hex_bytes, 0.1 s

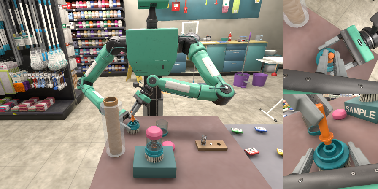R -65 537 828, 82 29 -50, -52 1 -85, 75. L -64 453 829, -57 78 -26, -40 0 91, 13. Camera 573, -1 38 92, 100 3 0

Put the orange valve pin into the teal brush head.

8008008008008008005D17F47FA815800800800EAD
